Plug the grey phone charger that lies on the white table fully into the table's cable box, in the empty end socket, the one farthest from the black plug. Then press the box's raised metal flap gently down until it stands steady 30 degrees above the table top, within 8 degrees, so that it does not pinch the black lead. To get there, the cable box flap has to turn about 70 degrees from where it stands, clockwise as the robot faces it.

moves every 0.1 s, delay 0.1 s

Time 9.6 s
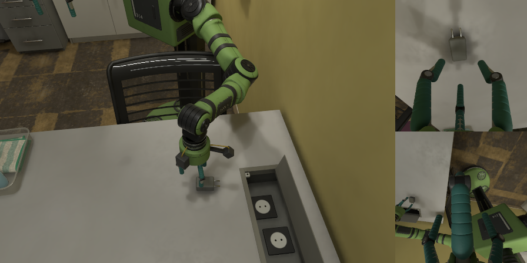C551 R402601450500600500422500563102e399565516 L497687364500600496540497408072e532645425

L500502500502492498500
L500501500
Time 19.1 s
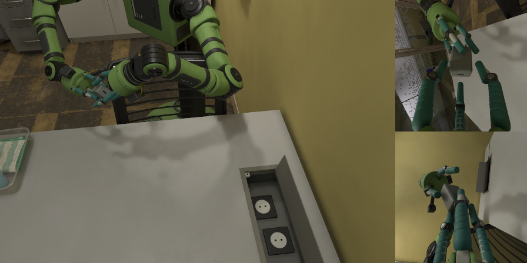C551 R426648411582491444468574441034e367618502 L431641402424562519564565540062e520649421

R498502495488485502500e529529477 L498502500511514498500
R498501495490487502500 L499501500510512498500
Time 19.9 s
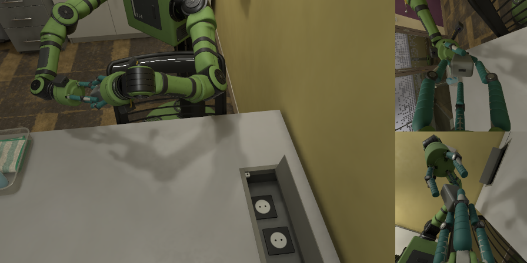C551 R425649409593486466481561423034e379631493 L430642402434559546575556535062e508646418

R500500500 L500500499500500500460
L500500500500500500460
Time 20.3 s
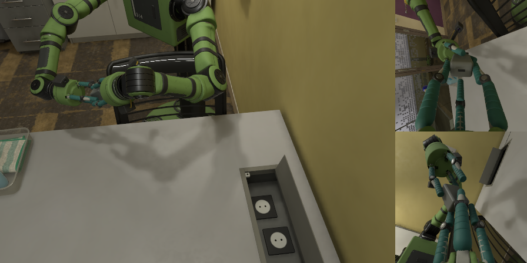C551 R425649409593485466481561423034e379631493 L430642402434559546575556535046e508646418

L500500500500500500490
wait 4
R500500500500500500525
hold
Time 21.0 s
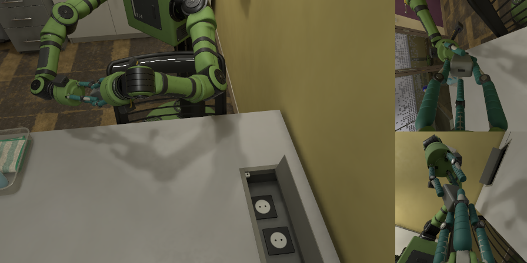C551 R425649409593485466481561423034e379631493 L430642402434559546575556535046e508646418

hold
R500500500
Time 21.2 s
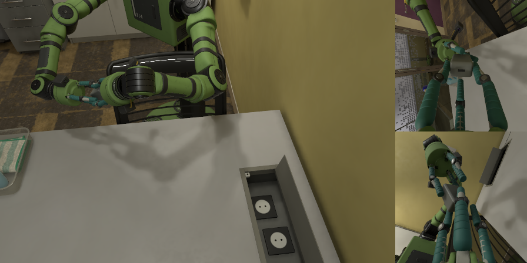C551 R425649409593485466481561423054e379631493 L430642402434559546575556535046e508646418

R496501502 L503499499
R485502505 L509499497
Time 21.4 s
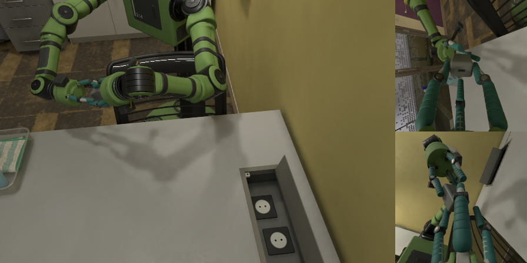C551 R425649409593485466481561423060e379631493 L430642402434559546575556535046e508646418

R472504510e487507507 L518498494498501501500
R462506513 L526499491494503502500
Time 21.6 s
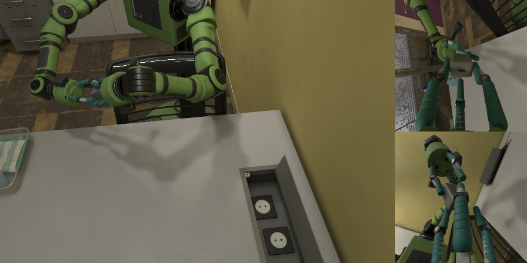C551 R424649409593485466481561423060e379631493 L430642402434559546575556535046e509646418

R460507515 L534500488486506504500e524494502
R465505513 L542502485476512506500e535489505
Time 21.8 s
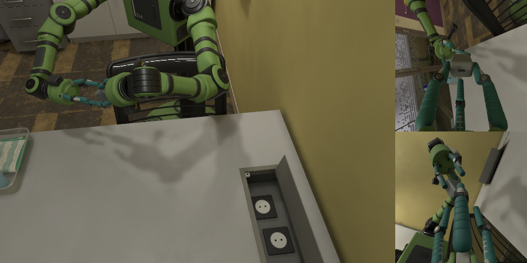C551 R418650411593485466481561423060e376632495 L434642401434560545575558533046e511646419

R475504510 L549503483468516508500e540488507
L553504482464519508500e542490511
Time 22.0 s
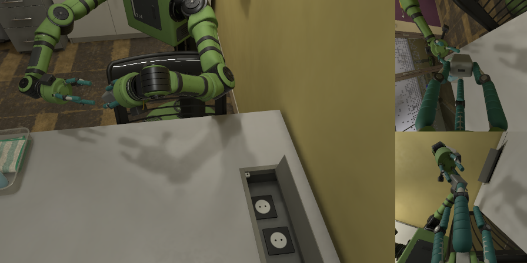C551 R411651414593485466481561423060e374634497 L441642398434563541574563522046e516644419

R495501502 L554506482462519508500
L554508481462519506500
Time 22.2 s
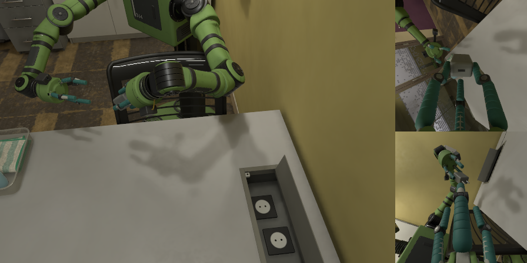C551 R408652415593486466481561423060e373634497 L450642395435567535572570501046e524643421

L555510481461520505500
L556511481462520504500
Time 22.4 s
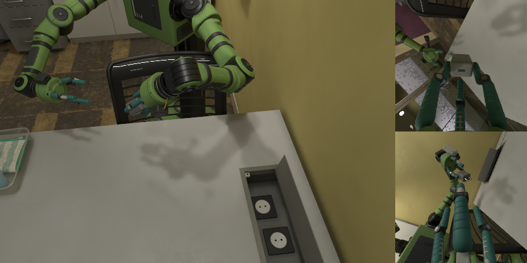C551 R408652415593486466481561423060e373635497 L459644392435571526567570477046e531642424

L556513482463520502500e544493527
L556513482465520500500e536498526
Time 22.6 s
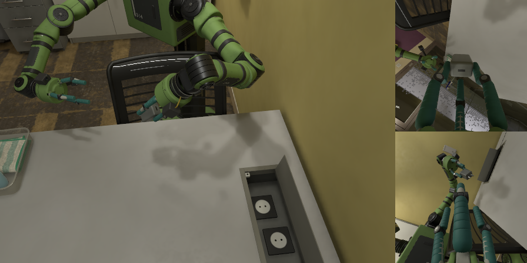C551 R408652415593486466481561423060e373635497 L468646389435574517561564454046e539640428

L555514482465520498500e524511522
L558517481466521496500e516519519
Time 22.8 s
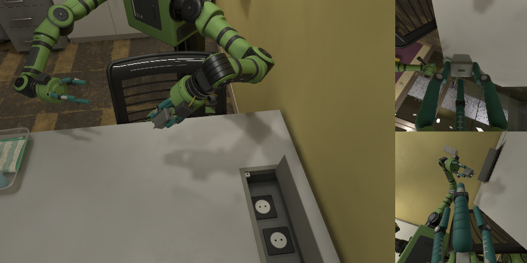C551 R408652415593486466481561423060e373635497 L478648386436576509554553435046e546639432

L563521480465522493500e510527518
L568525479467524489500e512519519
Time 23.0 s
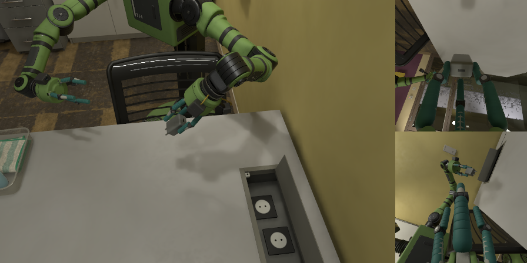C551 R408652415593485466481561423060e373635497 L487650382437578500546538420046e549642436

L570527479468525486500e511513516
L570529480472527482500
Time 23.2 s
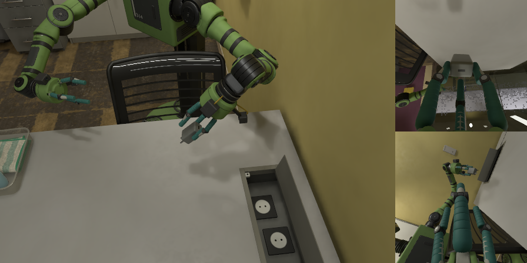C551 R408652415593485466481561423060e373635497 L498654379440580492536518408046e551646439

L568531481475529479500
L565533482479530476500
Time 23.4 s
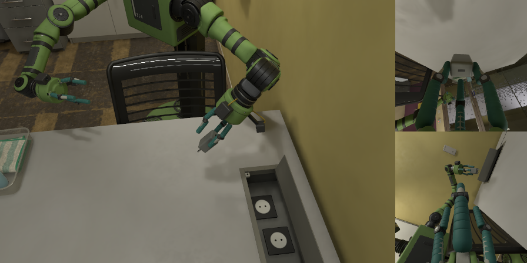C551 R408652415593485466481561423060e373635497 L510658375446583486522498402046e553648441

L562534483483532474500
L557534485488533473500
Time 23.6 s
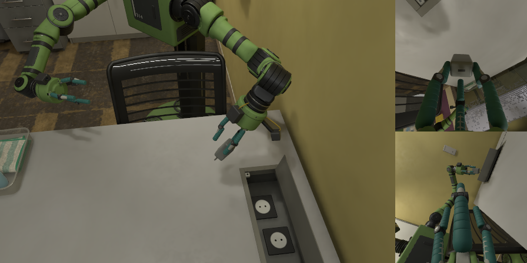C551 R408652415593485466481561423060e373635497 L521664372455588483504483401046e554647442

L552534487491533473500
L545534489494534473500
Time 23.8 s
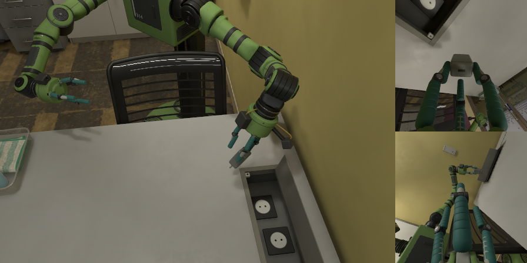C551 R408652415593485466481561423060e373635497 L531669369465592483482476405046e555645442

L540534490496535474500
L533532492497535475500
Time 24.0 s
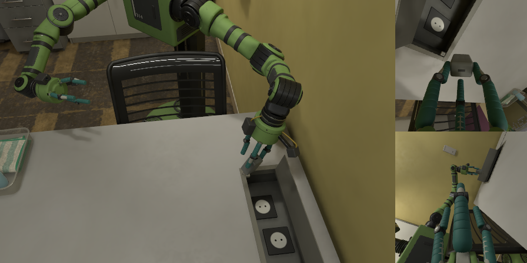C551 R408652415593485466481561423060e373635497 L539675367477596485460476411046e555642442

L526531494498533478500
L518529496498527483500
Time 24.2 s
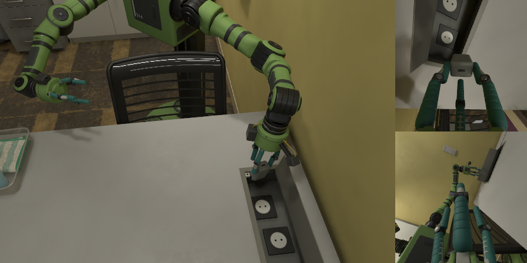C551 R408652415593485466481561423060e373635497 L545680366488598487439483422046e555640441

L512527497499518489500
L507520498499510494500
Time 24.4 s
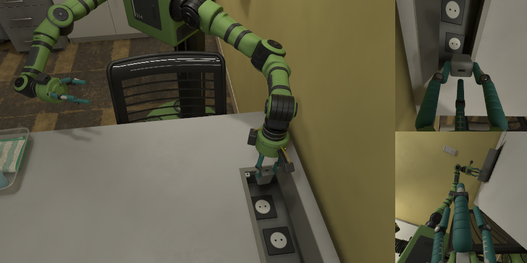C551 R408652415593485466481561423060e373635497 L549685365498599487425490435046e556639441

L503511499
hold
